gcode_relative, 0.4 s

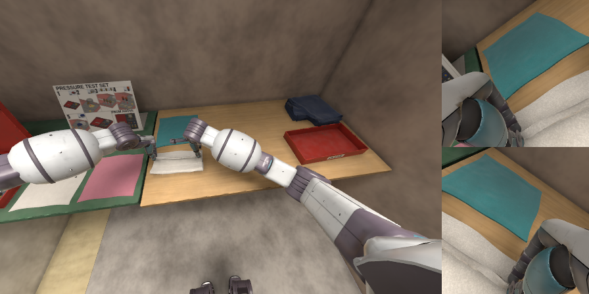R 660 56 53, -16 0 -99, 99 0 -16, 0, tips 20 47 154, 26 65 155, 9 56 78. L 666 289 51, -15 0 -99, -99 -1 15, 0, tips 22 -51 154, 24 -72 155, 9 -56 78. Base. Camera 156 -9 698, 64 -7 -77, -12 -99 0

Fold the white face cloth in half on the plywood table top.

T1 G91 G1 X14.9 Y-0.5 Z-8.7 A0.0 B-2.6 C0.4 S0.4
T2 G91 G1 X15.2 Y0.2 Z-8.8 A0.2 B-2.3 C0.0 S0.4
